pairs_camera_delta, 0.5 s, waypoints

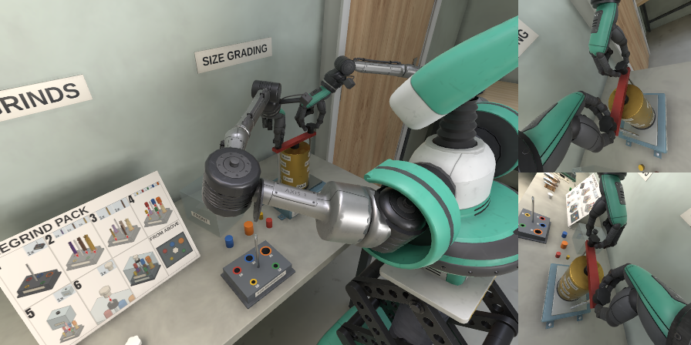R 184 -165 992, 6 82 57, -99 11 -5, 29, tips 14 25 124, 24 69 125, 6 68 124, -9 40 58, -21 40 52. L 62 -106 908, 5 83 56, -19 56 -81, 28, tips 16 -27 124, 24 -70 126, 6 -70 125, -10 -41 57, -21 -41 52. Base. Camera 712, -5 -82 -56

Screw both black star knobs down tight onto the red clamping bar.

R: position x=-2 y=+0 z=+0 rotation rx=+2.9 ry=+47.0 rz=+32.3 grip=-15 thumb thumb_x=+4 thumb_y=+24 thumb_z=-7 index index_x=-1 index_y=-11 index_z=-2 middle middle_x=+0 middle_y=-8 middle_z=-2 ring ring_x=-1 ring_y=+1 ring_z=-1 little little_x=+0 little_y=+2 little_z=-2 | L: rotation rx=+1.9 ry=+20.6 rz=+14.1 grip=-15 thumb thumb_x=+1 thumb_y=-23 thumb_z=-8 index index_x=-2 index_y=+13 index_z=-4 middle middle_x=+0 middle_y=+10 middle_z=-3 ring ring_x=+0 ring_y=-1 ring_z=-1 little little_x=+0 little_y=+0 little_z=+0 | base forward=+0 left=+0 turn_left=+0.0
